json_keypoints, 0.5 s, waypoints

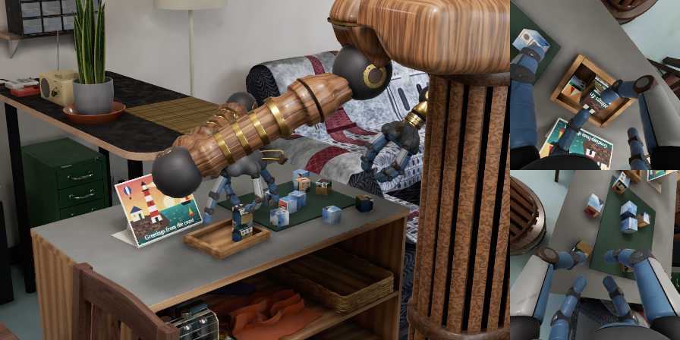R 533 -152 112, 12 63 -77, 98 -18 0, 51, tips 0 -35 179, 36 0 179, 0 35 179, -36 0 179. L 472 334 103, 0 -1 -100, -98 -18 0, 33, tips 0 26 163, 116 0 176, 0 -27 163, -116 0 177. Base. Camera -1192 1175 857, 84 -44 -33, -47 -88 0
{"right": {"points": [518.8, -227.5, 203.5, 498.0, -145.4, 111.4, 567.6, -158.0, 111.6], "thumb": [0.0, -35.1, 178.7], "index": [35.6, -0.4, 179.2], "middle": [-0.1, 35.3, 179.1], "ring": [-35.6, 0.1, 178.6]}, "left": {"points": [471.6, 334.4, 223.0, 445.9, 328.8, 103.0, 498.0, 338.4, 103.0], "thumb": [0.0, 25.9, 163.0], "index": [116.0, -0.1, 176.4], "middle": [0.2, -26.7, 163.1], "ring": [-115.8, -0.1, 177.2]}, "base": [0.0, 0.0, 0.000]}

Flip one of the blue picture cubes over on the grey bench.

{"right": {"points": [495.9, -195.6, 182.7, 475.4, -113.4, 90.6, 545.1, -126.5, 90.7], "index": [35.5, -0.4, 179.3], "middle": [0.0, 34.9, 179.2], "ring": [-36.0, 0.3, 178.9]}, "left": {"points": [459.1, 381.5, 213.8, 440.0, 375.7, 93.9, 476.8, 387.1, 93.7], "thumb": [0.0, 19.9, 159.0], "index": [116.1, -0.1, 176.3], "middle": [0.2, -18.1, 158.3], "ring": [-116.3, -0.1, 176.9]}, "base": [0.0, 0.1, 0.000]}
